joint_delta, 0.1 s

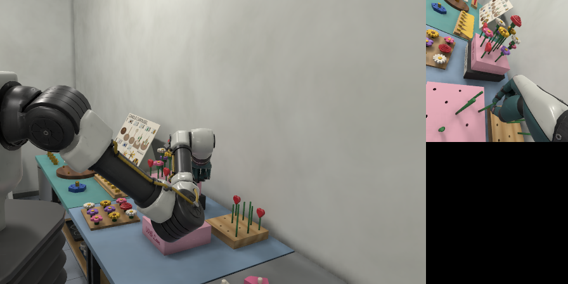R joints 19 41 100 41 -78 4, 516 -430 157, 0 0 -100, 100 5 0, 0, tips 15 37 124, 17 55 125, 6 44 69, -10 41 61, -22 40 55. Torso joints 362. Base. Camera -632 -452 587, 98 -3 -22, -2 -100 5

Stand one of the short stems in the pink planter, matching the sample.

R494496495497510496501t500503499i500497499m500500500r500500501l501500500
